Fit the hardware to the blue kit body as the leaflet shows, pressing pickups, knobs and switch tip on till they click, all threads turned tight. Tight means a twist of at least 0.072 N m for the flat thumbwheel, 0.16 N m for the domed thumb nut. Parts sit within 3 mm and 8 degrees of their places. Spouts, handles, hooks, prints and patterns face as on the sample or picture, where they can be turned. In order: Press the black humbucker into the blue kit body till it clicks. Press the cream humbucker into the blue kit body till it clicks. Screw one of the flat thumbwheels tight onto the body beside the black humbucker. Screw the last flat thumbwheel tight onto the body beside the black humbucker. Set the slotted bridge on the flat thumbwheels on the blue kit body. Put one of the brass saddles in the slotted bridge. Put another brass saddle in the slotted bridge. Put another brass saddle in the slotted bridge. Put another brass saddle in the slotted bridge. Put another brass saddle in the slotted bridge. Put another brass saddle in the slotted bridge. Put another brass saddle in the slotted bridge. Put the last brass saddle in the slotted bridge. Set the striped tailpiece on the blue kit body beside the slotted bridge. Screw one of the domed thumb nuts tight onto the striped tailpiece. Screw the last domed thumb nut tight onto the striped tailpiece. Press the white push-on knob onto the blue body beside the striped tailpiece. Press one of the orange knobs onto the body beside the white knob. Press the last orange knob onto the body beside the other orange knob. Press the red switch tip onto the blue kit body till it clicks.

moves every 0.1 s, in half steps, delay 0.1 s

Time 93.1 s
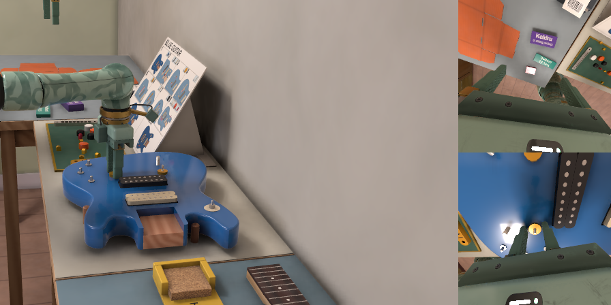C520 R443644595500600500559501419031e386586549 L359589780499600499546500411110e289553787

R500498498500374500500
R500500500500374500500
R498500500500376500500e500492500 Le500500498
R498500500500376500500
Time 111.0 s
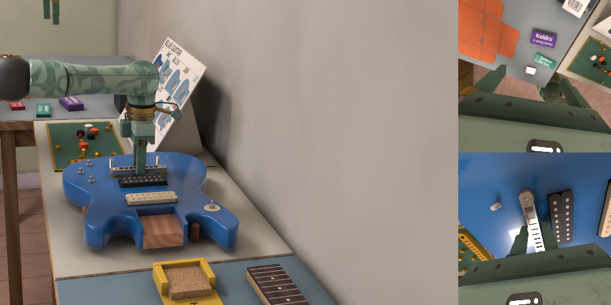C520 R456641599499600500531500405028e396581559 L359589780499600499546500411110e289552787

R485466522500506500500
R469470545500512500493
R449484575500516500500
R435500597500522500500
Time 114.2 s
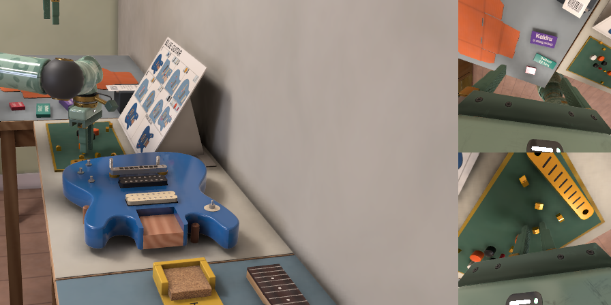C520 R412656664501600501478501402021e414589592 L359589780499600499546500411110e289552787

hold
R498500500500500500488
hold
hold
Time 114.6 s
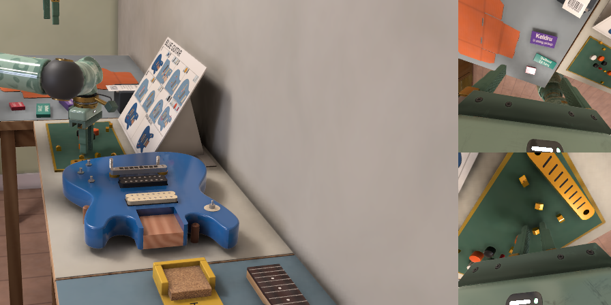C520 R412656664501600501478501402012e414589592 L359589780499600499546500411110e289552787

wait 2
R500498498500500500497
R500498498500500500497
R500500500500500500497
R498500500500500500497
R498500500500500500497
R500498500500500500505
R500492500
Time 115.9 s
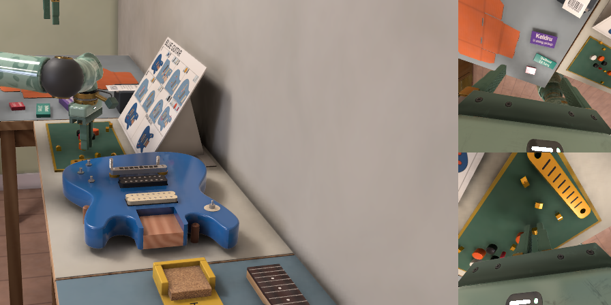C520 R412652664501600501479501402012e414587591 L359589780499600499546500411110e289552787

R546450413500480500500e467464418
R556458394500476500500
R559462386500476500500
R561466384498476500500
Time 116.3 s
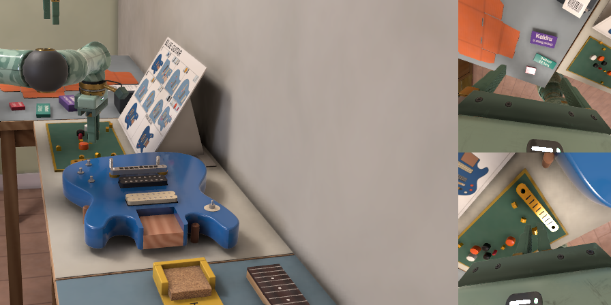C520 R421642647501600502492502400012e407580575 L359589780499600499546500411110e289552787

R561468384498476500500
R561468384498476500500
R561468384498476500500
R561470386498476500500
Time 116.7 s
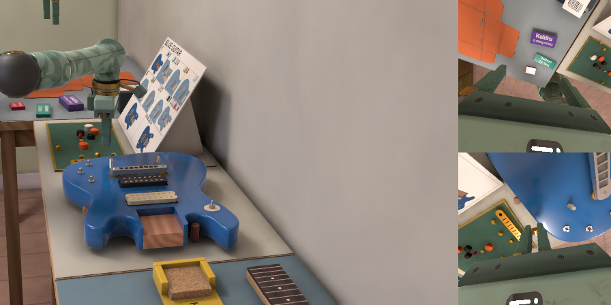C520 R434635624501600502509502400012e397580560 L359589780499600499546499411110e289552787

R559478390498476500500
R551496405498480500500
R538518430498484500500
R523530458498488498500
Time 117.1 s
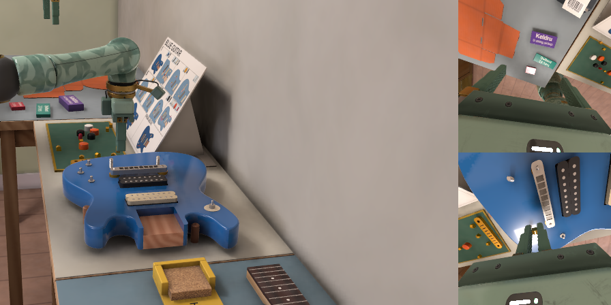C520 R446631602500600502526502403012e391581553 L359589780499600499546500411110e289552787

R510526483
R500516496
R498506500
hold
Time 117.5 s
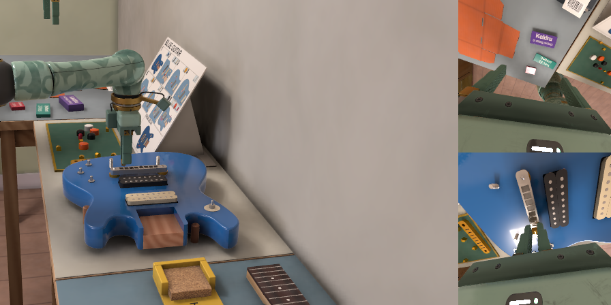C520 R449636597501600501531501405012e390583553 L359589780499600499546500411110e289552787

hold
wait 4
R498504500498498500500
R496506498
R494506497
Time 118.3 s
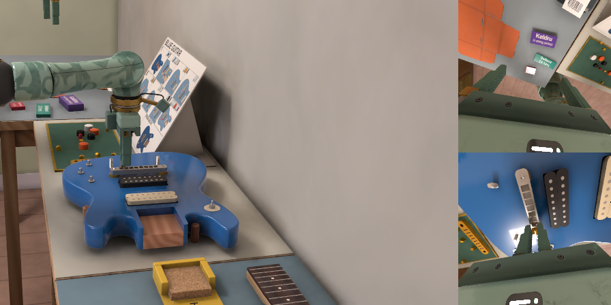C520 R449637597501600500531500405012e390583552 L359589780499600499546500411110e289552787

R496504498
R498504500
R500506500
R498506500
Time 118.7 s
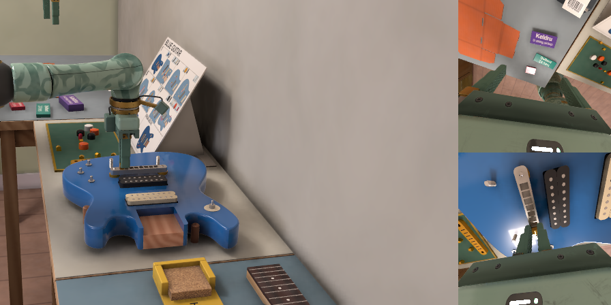C520 R448638596501600500531500405012e390583552 L359589780499600499546500411110e289552787

R498504500
hold
hold
R500500500500500500510
R500500498500500500505
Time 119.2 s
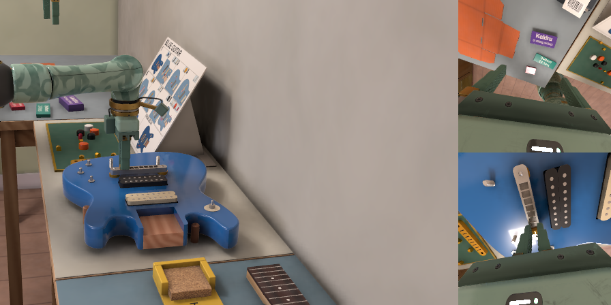C520 R448639596501600500531500405012e390583552 L359589780499600499546500411110e289552787

hold
R498498500
hold
hold
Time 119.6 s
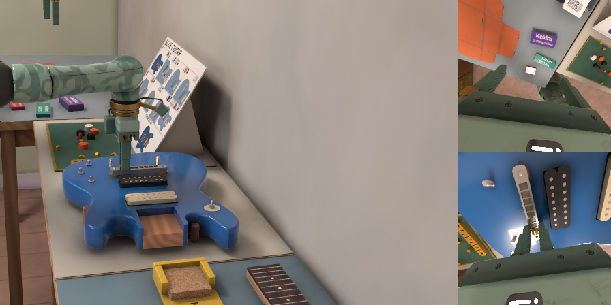C520 R448639596501600500531500405017e390583552 L359589780499600499546500411110e289552787

hold
R500490500
R500478502
R492466515500508500500
R484462536500518500504e509484507
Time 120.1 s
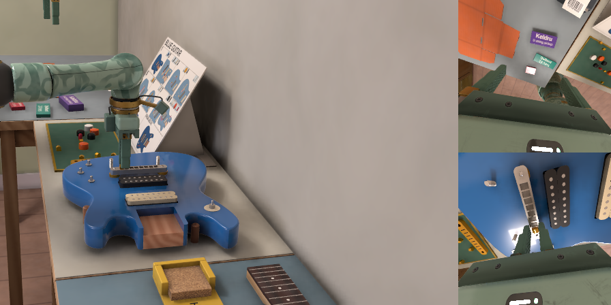C520 R448637597501600500531500405017e390583552 L359589780499600499546500411110e289552787

R472476565500530500500e518482518
R462494590500538500500e523488525
R454512603500542500500e532492534
R454520605500542500500e538496541
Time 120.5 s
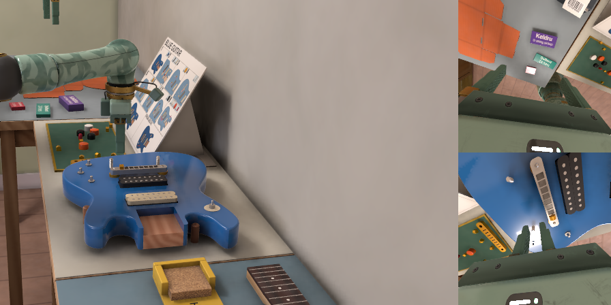C520 R443632609501600500513500401021e393580555 L359589780499600499546500411110e289552787

R454522605502542500500e541496549
R456524606502544500500
R456522606502544500500
R454526605502542500500
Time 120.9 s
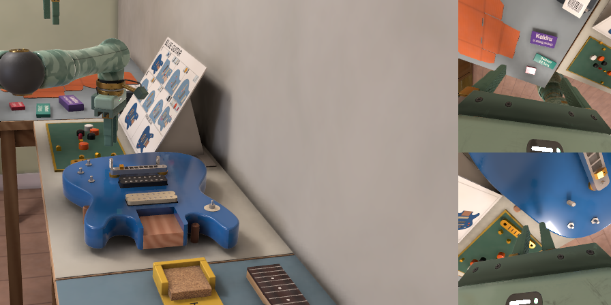C520 R434637631501600500482500402021e401579565 L359589780499600499546500411110e289552787

R456530602502540500500
R462536590502538500500
R472540565502532500500
R481542542502526500500
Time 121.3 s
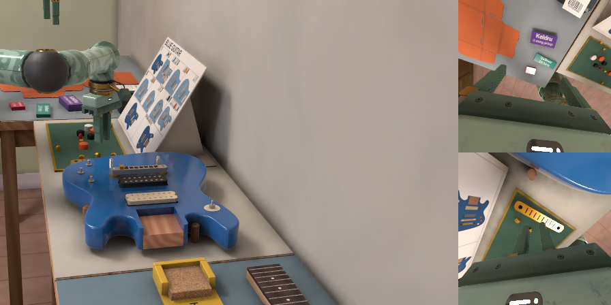C520 R425643651501600500455500411021e410582580 L359589780499600499546500411110e289552787

R492534519502516500500
R497522506500508500500
R498510500
hold
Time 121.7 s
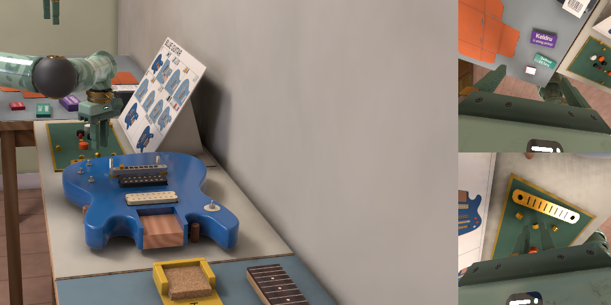C520 R422650657501600500443501418021e412586585 L359589780499600499546500411110e289552787

hold
hold
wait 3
R500506500502502500500
R500514500
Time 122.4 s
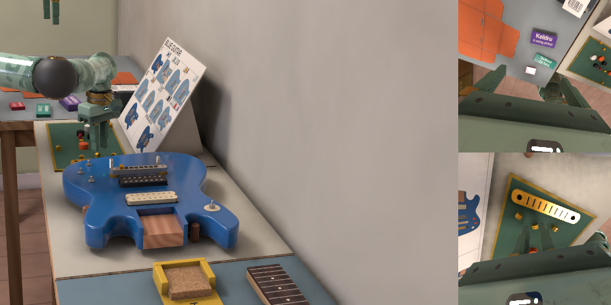C520 R422651657500600501443501418021e412587585 L359589780499600499546500411110e289552787

R500520500
R500520500
R500516500
R500510500
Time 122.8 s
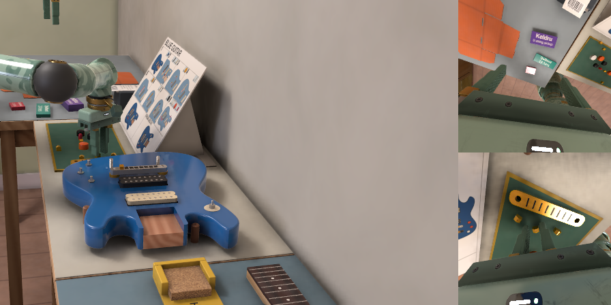C520 R422655657500600501442501418021e412588585 L359589780499600499546500411110e289552787

hold
hold
R498498500500502500488
hold
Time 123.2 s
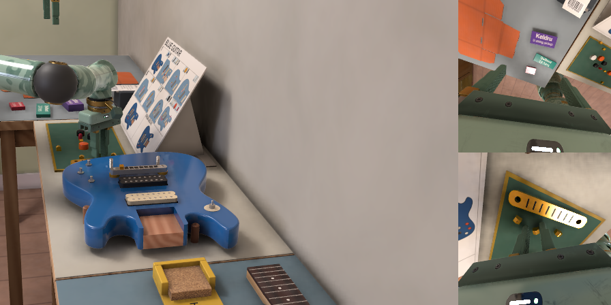C520 R422656657500600501442501418021e412589585 L359589780499600499546500411110e289552787

R498500498500500500500
hold
hold
R500500500500500500497
R500500500500500500497
R500500500500500500505
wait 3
R500488500e500488498
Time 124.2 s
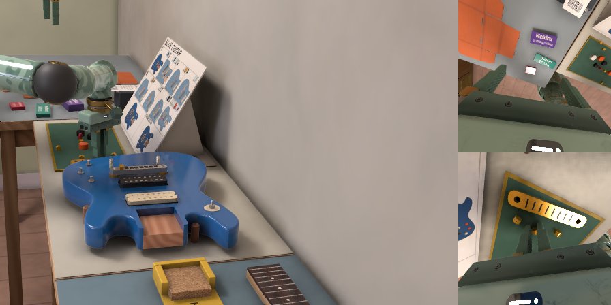C520 R422656657500600501442501419012e412589585 L359589780499600499546500411110e289552787

R500474498500498500500e500480498
R506458487500490500500
R514446469500480500500
R529444441500470500500
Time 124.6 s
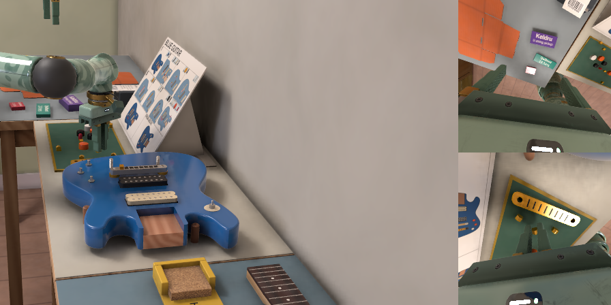C520 R424648654500600501448501415012e411584582 L359589780499600499546500411110e289552787

R540448416500462500500
R547456401500458500500
R548464397500458500500
R550468395498458500500
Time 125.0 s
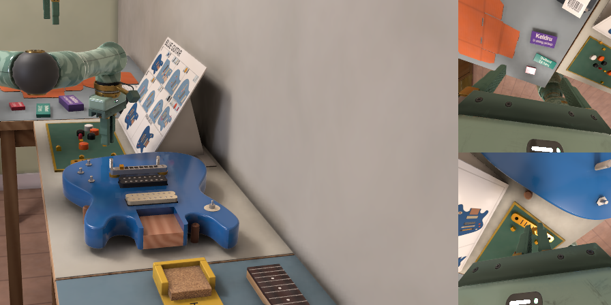C520 R432640638500600502471502404012e405581571 L359589780499600499546500411110e289552787

R550468395498456500500
R550466395498456500500
R550468397498456500500
R550476399498458500500
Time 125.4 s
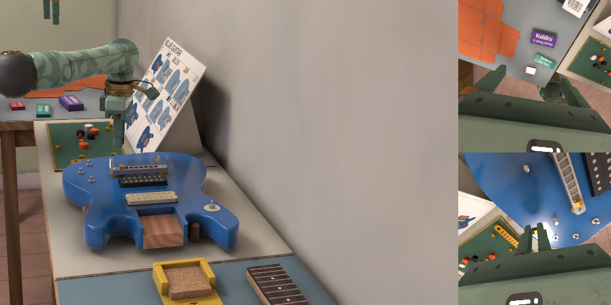C520 R443633616500600501501501400012e397580560 L359589780499600499546500411110e289552787

R545488404498462500500
R534508427498468500500
R524526452498476498500
R511530477498484498500
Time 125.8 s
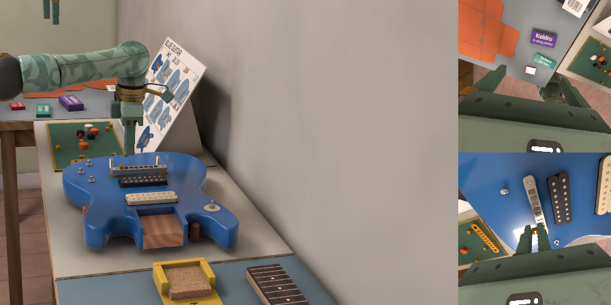C520 R451632600499600501526501404012e393580556 L359589780499600499546500411110e289552787

R503522490500492500500
R500510498
hold
hold
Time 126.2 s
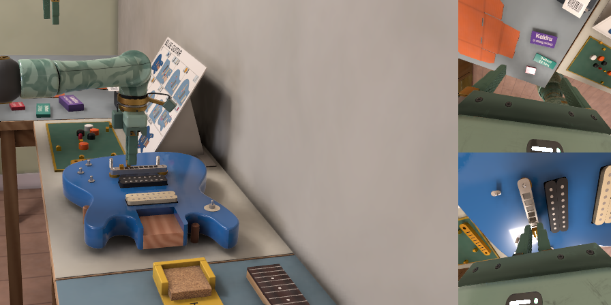C520 R452636597499600501531501405012e393582555 L359589780499600499546500411110e289552787

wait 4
R496502500500500498500
R494506499500502498500
R494506499
R496504500
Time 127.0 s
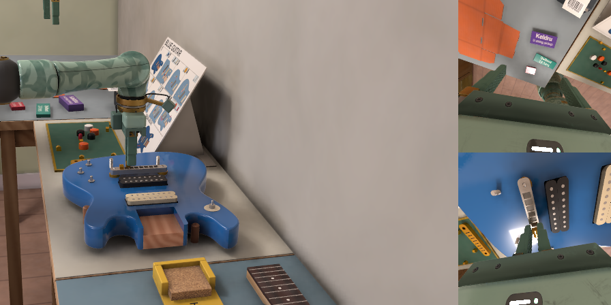C520 R452637598500600501531500405012e392582554 L359589780499600499546500411110e289552787

R496504500
R498504500
R500504500
R500504500
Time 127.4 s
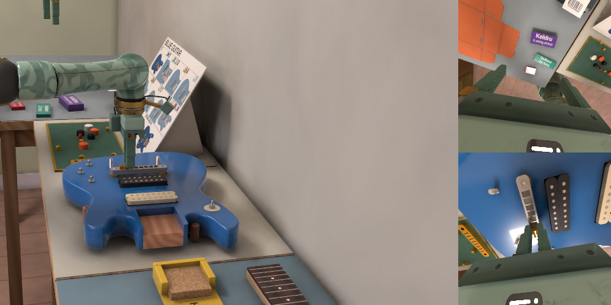C520 R451638597500600501531501405012e392582554 L359589780499600499546500411110e289552787

hold
hold
R498500500
hold
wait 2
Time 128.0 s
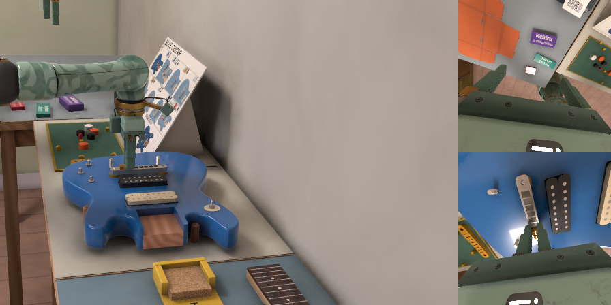C520 R451639597500600501531500405012e392582554 L359589780499600499546500411110e289552787

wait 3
R500500500500500500510
R500500500500500500505
hold
R498498500
hold
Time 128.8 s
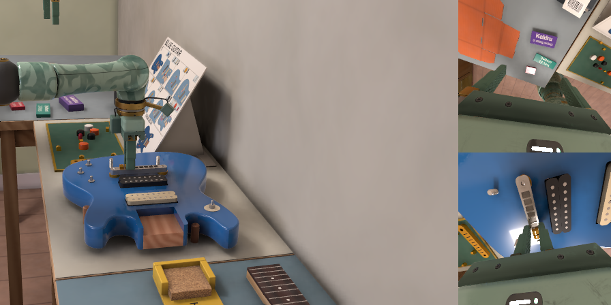C520 R451639598500600501531500405017e392582554 L359589780499600499546500411110e289552787

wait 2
R500490500
R498478504
R490470521e504484502
R477468544500498500504
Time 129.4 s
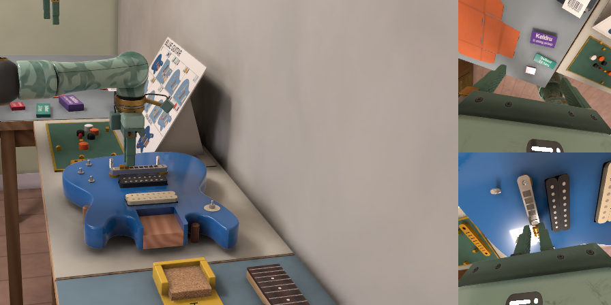C520 R451636598500600501530501405017e392582554 L359589780499600499546500411110e289552787

R462480572500496500500
R449498593500494500500
R444508604500494500500
R443514608500494500500
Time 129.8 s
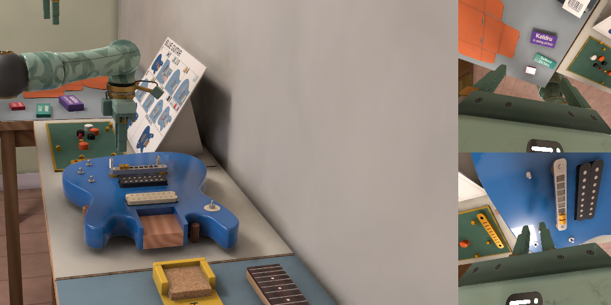C520 R442634614501600500533500406021e394579557 L359589780499600499546500411110e289552787

R443514610
R441516610502496502500
R441516610502494502500e543492565
R443516610502494500500e544490577
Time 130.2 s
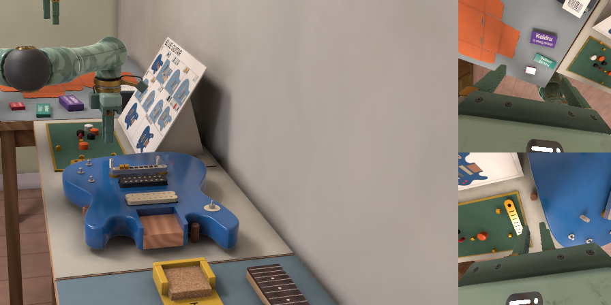C520 R430637636500600500537500407021e402578567 L359589780499600499546500411110e289552787

R443514610502494500500
R441514610
R443516608502496500500
R443518608502494500500
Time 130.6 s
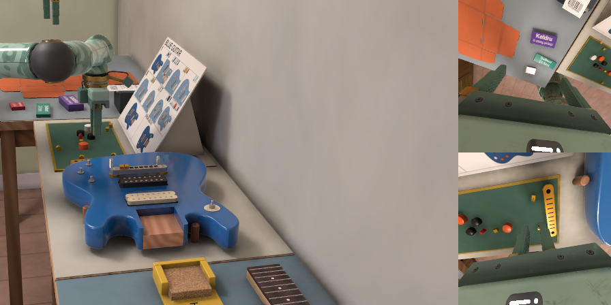C520 R418640659500600500540500408021e411577584 L359589780499600499546500411110e289552787

R446520605502494500500
R451524597500496500500
R461532574500496500500
R474538549502496500500
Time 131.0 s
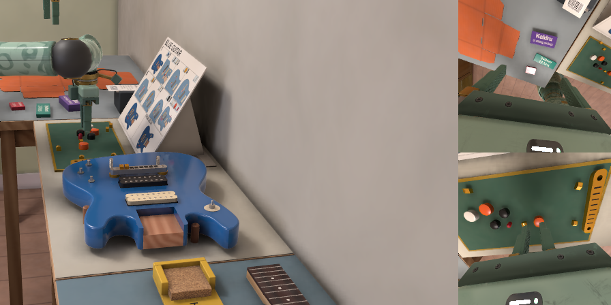C520 R407646681500600499544500410021e416581609 L359589780499600499546500411110e289552787

R487532525
R497522510
hold
hold
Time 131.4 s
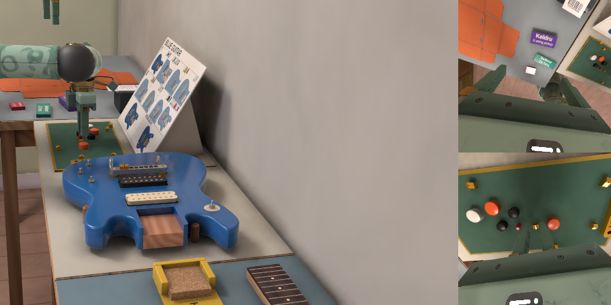C520 R405651684500600501544501410021e416584613 L359589780499600499546500411110e289552787

hold
R498500498
hold
hold
R500498500
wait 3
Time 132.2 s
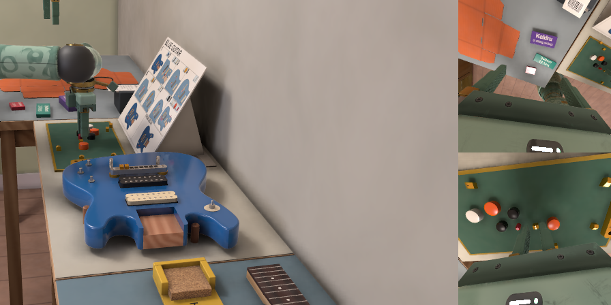C520 R405651684500600501544501410021e416584612 L359589780499600499546500411110e289552787

R500506500500502500500
R500514500500506498500
R500520498
R498520498
R498516498
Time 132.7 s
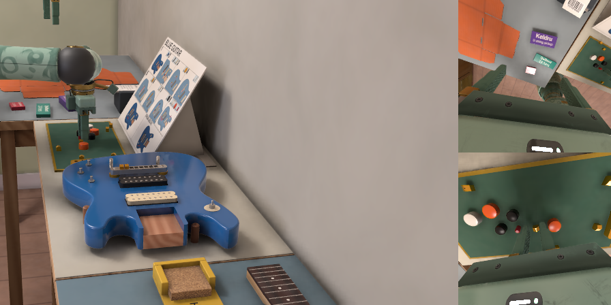C520 R405654684501600501542500409021e416586613 L359589780499600499546500411110e289552787

R500508500
R500504500
hold
hold
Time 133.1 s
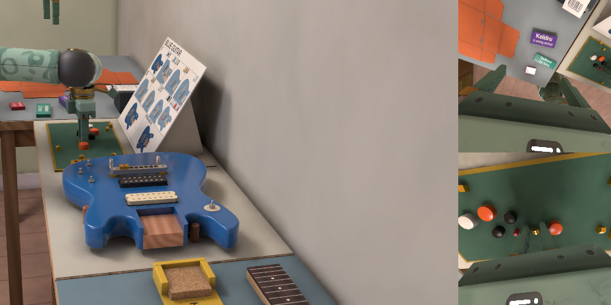C520 R405656684501600501542500409021e416587613 L359589780499600499546500411110e289552787

R498498500500500500488
hold
hold
hold
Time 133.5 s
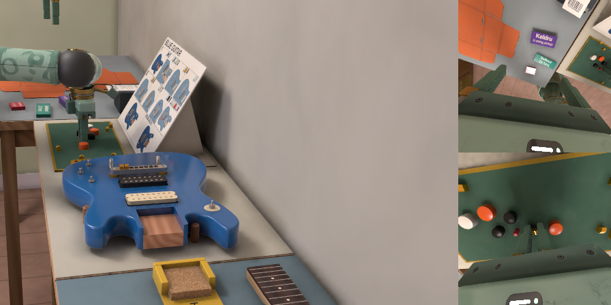C520 R405656684501600501542500409012e416587613 L359589780499600499546500411110e289552787

R500500500500500500497
R500500500500500500505
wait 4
R500486500
R500474496
R510460481500502500500
R521452460
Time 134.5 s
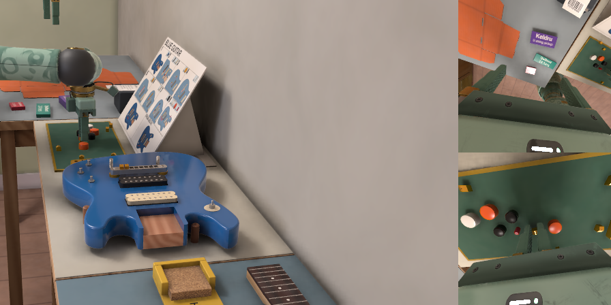C520 R405653684501600501542500409012e416585611 L359589780499600499546500411110e289552787

R538456430500504500500
R551464407500504500500
R558470394500504502500
R559474392498504500500
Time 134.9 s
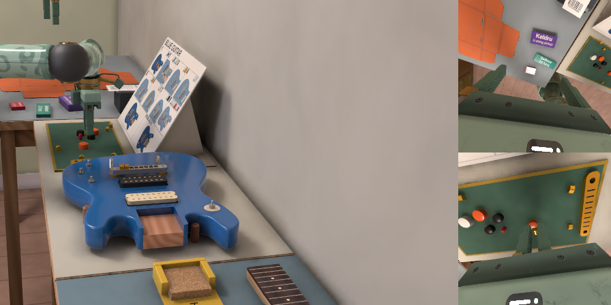C520 R414644669501600501540501408012e414580592 L359589780499600499546500411110e289552787

R558478394498504500500
R558478394498504500500
R561478392500504500500
R561478390500504500500
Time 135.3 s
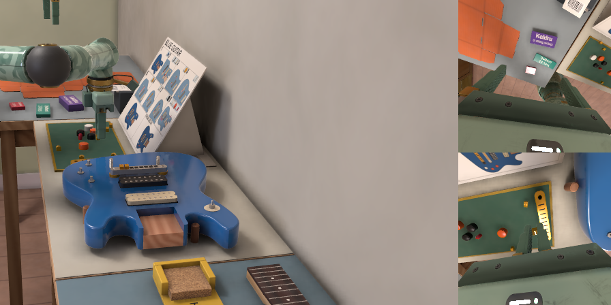C520 R425640649501600501537501407012e408579578 L359589780499600499546499411110e289552787

R561478392498504500500e459494435
R561478392498504500500e462494445
R561476392498504498500e465498454
R561478392498504500500e468502462
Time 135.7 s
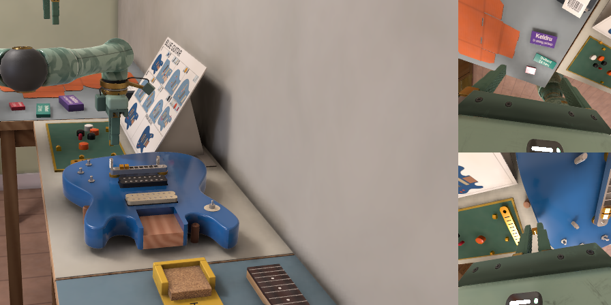C520 R438636627500600502535501406012e400578564 L359589780499600499546499411110e289552787

R558482396498504500500e477502473
R555490404498504500500e484502482
R545506423498504498500
R532520445
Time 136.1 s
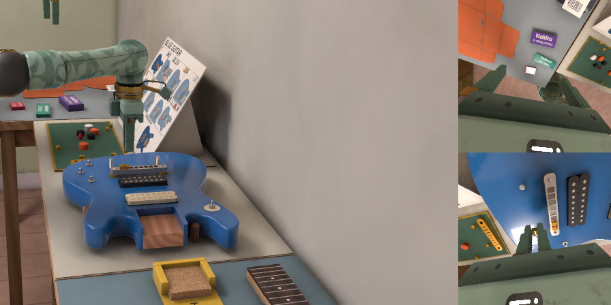C520 R450632606500600502532501405012e395579558 L359589780499600499546500411110e289552787

R516524470
R505518489
hold
hold
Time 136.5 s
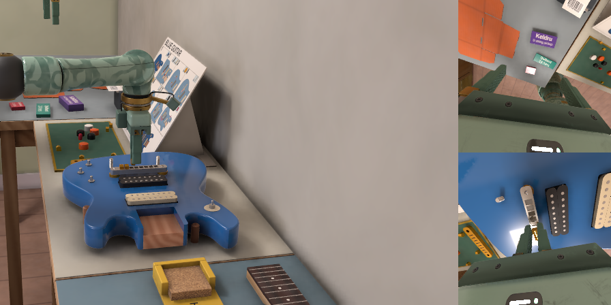C520 R455636598501600501531501405012e394580556 L359589780499600499546500411110e289552787

R498500500
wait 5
R498502500
R496506500
R494506499
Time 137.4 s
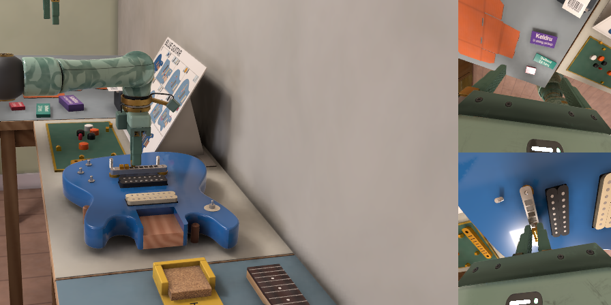C520 R455637599501600501531500405012e394580556 L359589780499600499546500411110e289552787

R494504499
R496504500
R500504500
R500506500
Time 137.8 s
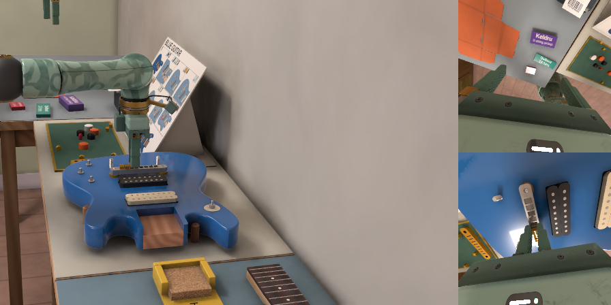C520 R454638598501600501531500405012e393581556 L359589780499600499546500411110e289552787

R500508500
hold
hold
hold
